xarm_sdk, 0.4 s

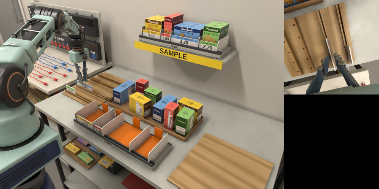R 566 413 82, -1 0 -100, -100 0 1, 22. Base. Camera -111 -559 665, 67 52 -52, 61 -79 -1
arm.set_servo_cartesian([565.9, 413.2, 81.7, 179.3, 0.0, -90.0])
arm.set_gripper_position(136)
base.move(0.0, 0.0, 0.0)

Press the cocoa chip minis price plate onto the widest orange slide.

arm.set_servo_cartesian([565.1, 412.9, 51.3, 179.4, 0.1, -90.0])
base.move(0.0, 0.2, 0.0)
